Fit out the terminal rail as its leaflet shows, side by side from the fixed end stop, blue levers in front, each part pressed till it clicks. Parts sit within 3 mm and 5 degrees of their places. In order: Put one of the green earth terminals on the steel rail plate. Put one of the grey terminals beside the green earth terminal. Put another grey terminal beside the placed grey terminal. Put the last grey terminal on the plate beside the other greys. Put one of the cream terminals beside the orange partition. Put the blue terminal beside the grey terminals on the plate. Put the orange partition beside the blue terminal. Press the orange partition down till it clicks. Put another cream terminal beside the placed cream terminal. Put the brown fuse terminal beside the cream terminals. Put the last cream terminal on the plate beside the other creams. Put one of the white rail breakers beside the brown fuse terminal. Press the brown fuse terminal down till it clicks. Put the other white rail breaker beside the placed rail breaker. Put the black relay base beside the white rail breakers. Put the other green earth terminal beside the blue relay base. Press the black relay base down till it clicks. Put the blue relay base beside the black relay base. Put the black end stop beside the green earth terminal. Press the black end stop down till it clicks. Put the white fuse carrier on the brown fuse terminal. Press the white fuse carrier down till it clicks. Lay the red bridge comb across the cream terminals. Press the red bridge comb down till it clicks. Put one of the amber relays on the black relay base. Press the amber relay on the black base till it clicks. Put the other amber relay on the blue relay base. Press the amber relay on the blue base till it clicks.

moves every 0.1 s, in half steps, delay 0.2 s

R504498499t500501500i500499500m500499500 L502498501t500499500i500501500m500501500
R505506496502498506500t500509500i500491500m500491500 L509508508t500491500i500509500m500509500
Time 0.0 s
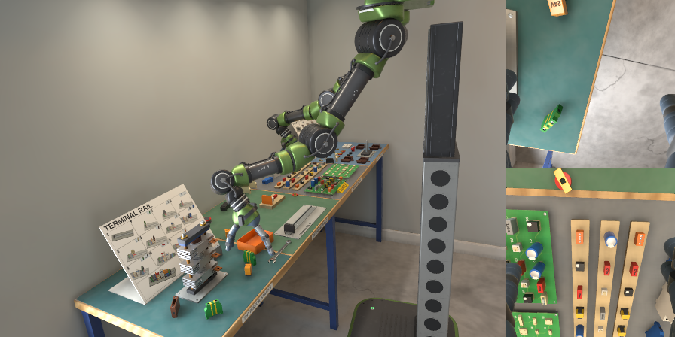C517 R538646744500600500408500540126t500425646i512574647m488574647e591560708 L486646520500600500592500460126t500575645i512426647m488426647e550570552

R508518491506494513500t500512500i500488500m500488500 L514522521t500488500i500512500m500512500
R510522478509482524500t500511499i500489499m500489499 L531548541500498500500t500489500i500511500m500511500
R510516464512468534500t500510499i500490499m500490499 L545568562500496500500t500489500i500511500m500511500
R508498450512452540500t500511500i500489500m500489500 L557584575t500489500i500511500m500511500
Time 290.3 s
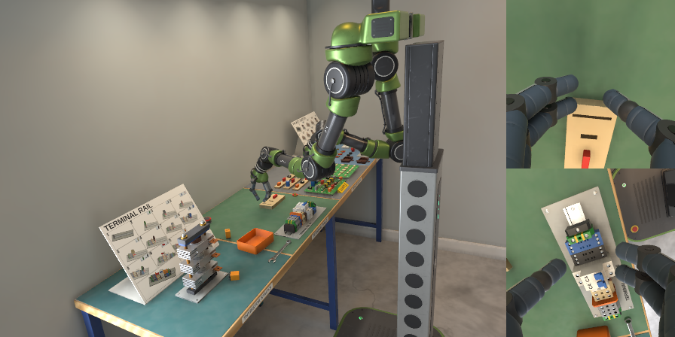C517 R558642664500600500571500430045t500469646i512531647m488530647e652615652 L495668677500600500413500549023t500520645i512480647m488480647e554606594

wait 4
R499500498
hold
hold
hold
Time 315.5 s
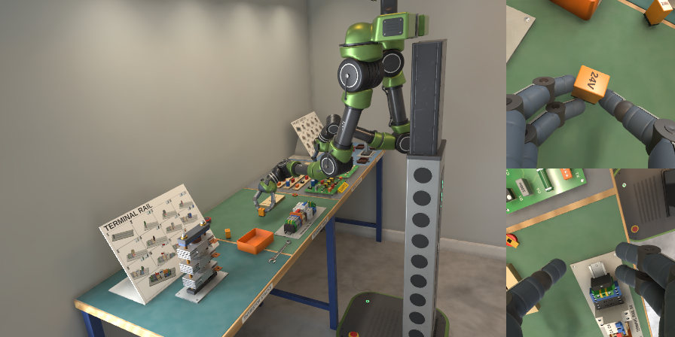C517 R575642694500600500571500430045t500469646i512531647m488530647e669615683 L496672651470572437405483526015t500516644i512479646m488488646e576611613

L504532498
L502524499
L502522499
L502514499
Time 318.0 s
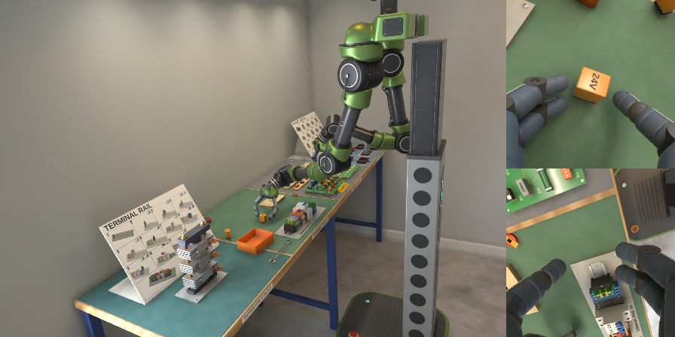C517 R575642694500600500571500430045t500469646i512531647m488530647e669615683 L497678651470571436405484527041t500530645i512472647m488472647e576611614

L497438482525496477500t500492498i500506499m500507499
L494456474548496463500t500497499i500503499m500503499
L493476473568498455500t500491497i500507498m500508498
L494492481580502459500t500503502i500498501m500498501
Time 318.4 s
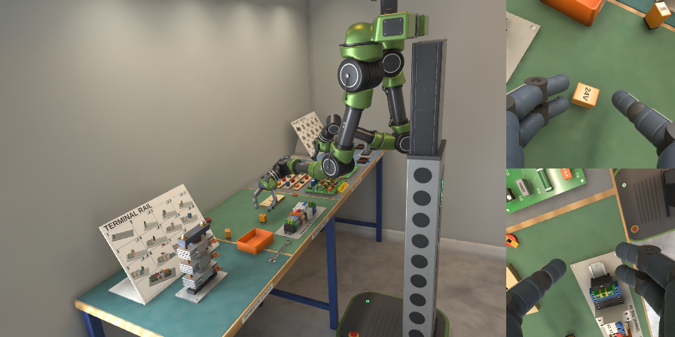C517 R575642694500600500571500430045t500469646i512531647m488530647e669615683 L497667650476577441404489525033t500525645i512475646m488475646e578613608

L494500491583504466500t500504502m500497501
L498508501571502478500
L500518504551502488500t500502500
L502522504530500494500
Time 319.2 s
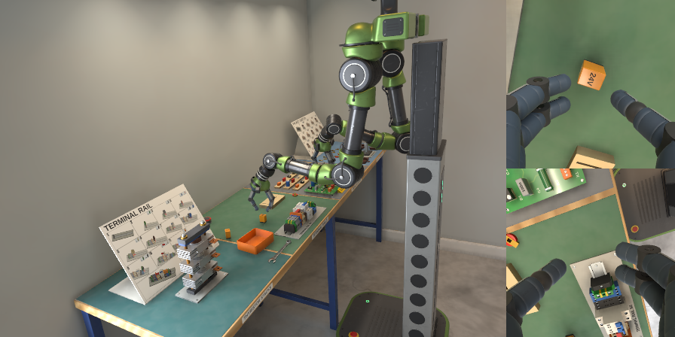C517 R575642694500600500571500430045t500469646i512531647m488530647e669615683 L496669649500600499403500524036t500528645i512474647m488474647e583616594

L502498499
hold
L502500499
L502514499500496500500
L502528499500494500500t500497500i500503500m500503500
L502536499500494500500t500494499i500505499m500505499
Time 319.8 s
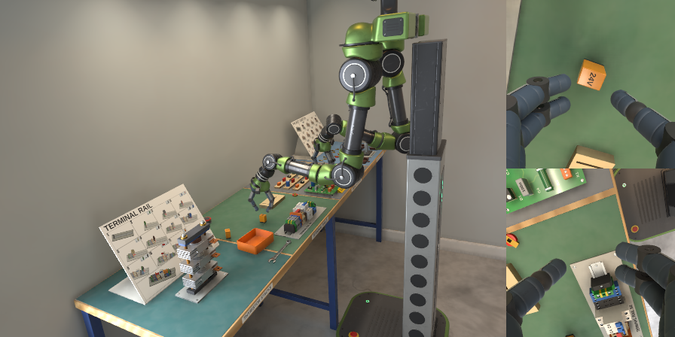C517 R575642694500600500571500430045t500469646i512531647m488530647e669615683 L496670649500600500403500524036t500528645i512474647m488474647e583616594

L502534499t500497500i500504500m500503500
L502526499t500496500i500505500m500504500
L502516499t500496500i500504500m500504500
Lt500496500i500505500m500504500
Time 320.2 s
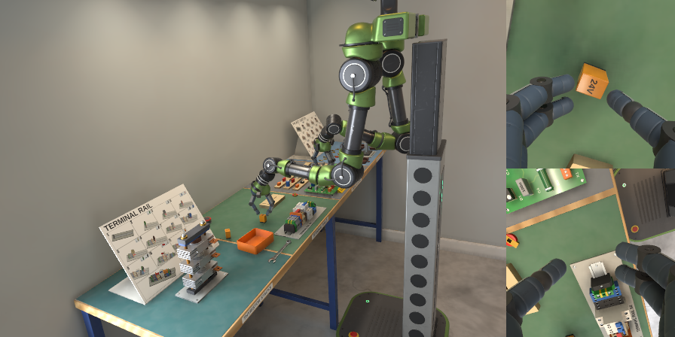C517 R575642694500600500571500430045t500469646i512531647m488530647e669615683 L496675649500600500402500521029t500523645i512477646m488477646e583616595

L500502500t500496499i500504499m500503499
L498500501t500485494i500513495m500511496
L497498499t500475488i500520492m500518493
L497492499i500521492
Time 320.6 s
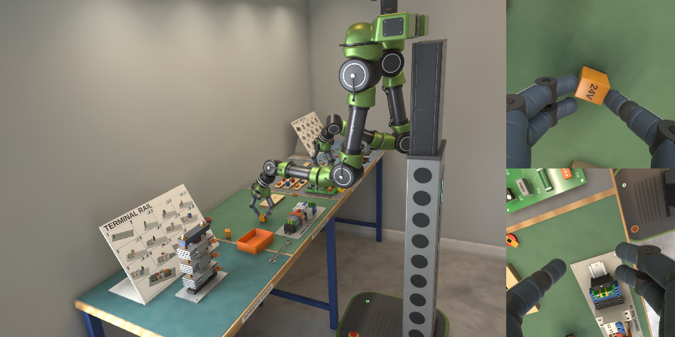C517 R575642694500600500571500430045t500469646i512531647m488530647e669615683 L496677649500600500402500521021t500520645i512481647m488482646e582616595

L499484498t500482492i500525491
L502474499t500487495i500524491m500502500
L502468499t500490497i500522492m500499501
L502474499t500492498i500520493m500497502
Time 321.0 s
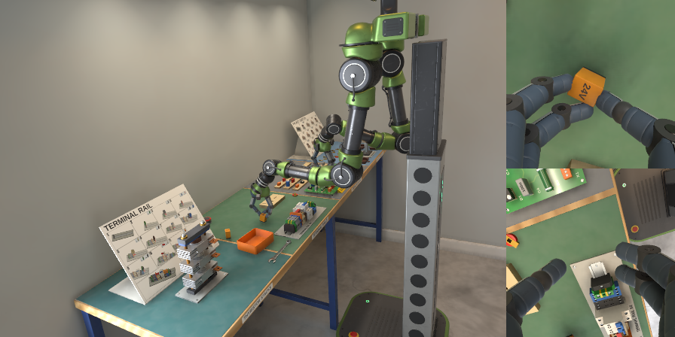C517 R575642694500600500571500430045t500469646i512531647m488530647e669615683 L495676649500600500402500521009t500513642i512477648m488496641e582616595

Lt500494499i500518494m500496502
Lt500497499i500516495m500495502
L502498499t500499500i500514496m500494502
Lt500499500i500512496m500495502
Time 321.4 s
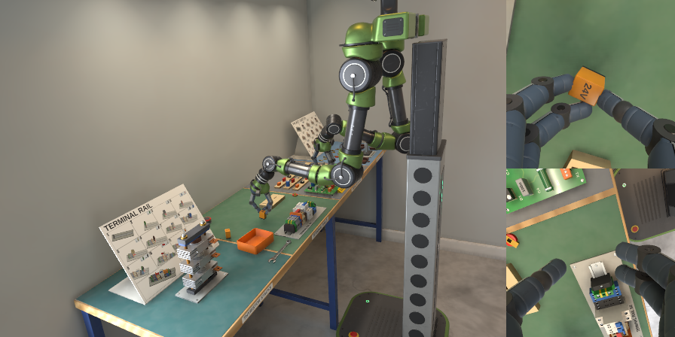C517 R575642694500600500571500430045t500469646i512531647m488530647e669615683 L495672649500600500402500521012t500515644i512478648m488493643e582616595

Lt500499500m500496502
L506488500t500497499m500497501
L514468503
L534440510497500499500t500486495i500516495m500506498
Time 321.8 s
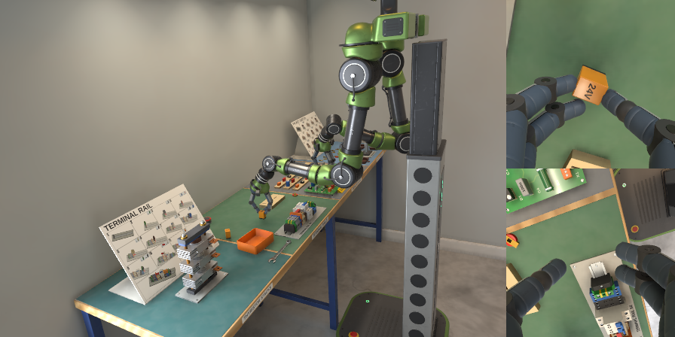C517 R575642694500600500571500430045t500469646i512531647m488530647e669615683 L495672649500600500402500521017t500519645i512481647m488488645e582616595

L567416520497502497500t500474487i500525489m500516493
L600406528496504495500t500466480i500533484m500522489
L629408532495504493500t500470482i500534482m500516491
L649420526493502494500t500473485i500539480m500508496
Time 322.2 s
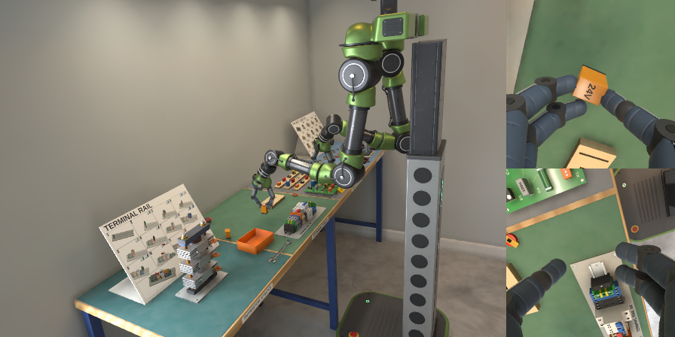C517 R575642694500600500571500430045t500469646i512531647m488530647e669615683 L502662651501600499402501521009t500514643i512479647m488497641e586617594

L660432521493502494500t500475487m500506498
L658454511495500493500t500476487
L649478504495498493500t500476488m500505498
L620506499t500477488i500538481m500504498
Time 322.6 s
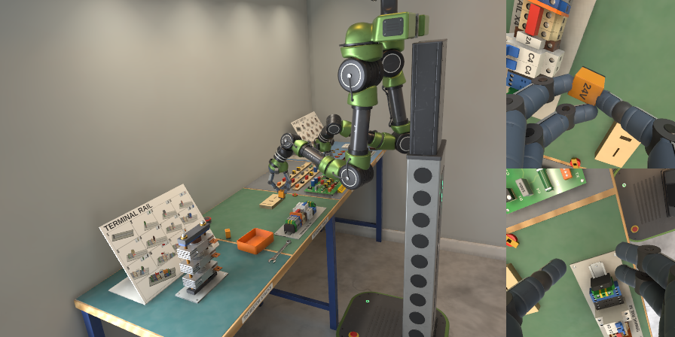C517 R575642694500600500571500430045t500469646i512531647m488530647e669615683 L526649656503600495403504523007t500513642i512478648m488500640e593617588

L579528498t500477489
L542534498t500478489m500503498
Lt500480491i500536483m500501500
Lt500486495i500531486m500497502
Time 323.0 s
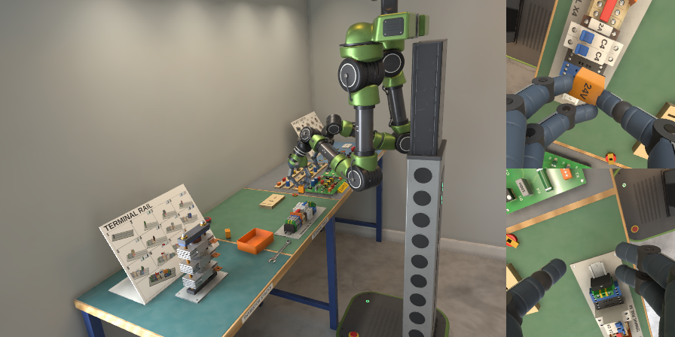C517 R575642694500600500571500430045t500469646i512531647m488530647e668615683 L544650657505600494403507522007t500513643i512478648m488500640e596617582

Lt500487496i500530487m500496503
Lt500487495m500496502
L502500499t500487495i500529487
L502504499t500488495i500528488
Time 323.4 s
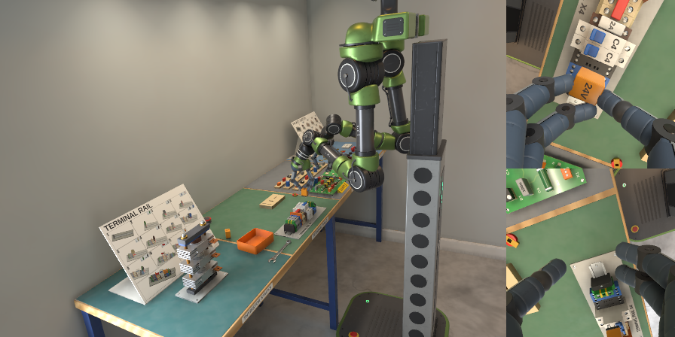C517 R575642694500600500571500430045t500469646i512531647m488530647e668615683 L545652657506600494403507522009t500514644i512478648m488498642e596617582

L501518502497500499500i500527488
L502536504496498500500m500499500
L500556504
L501566502t500486494i500527488m500501499
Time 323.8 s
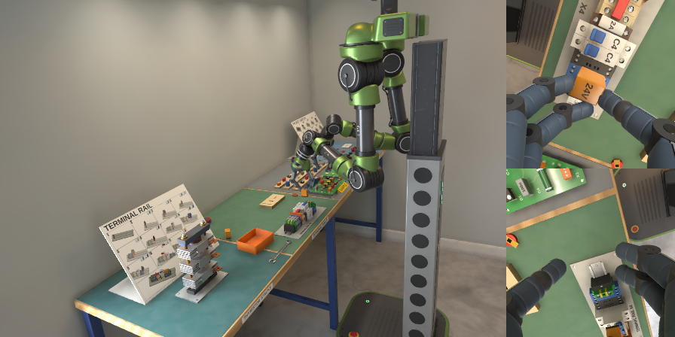C517 R575642694500600500571500430045t500469646i512531647m488530647e668615683 L546653657506600493403508522010t500515644i512479647m488496642e596617582

L499566498t500485494i500528488m500502499
L500556494500500500500t500483492i500530486m500503498
L500540494t500482492i500531486m500504498
L500528496t500481491i500532485
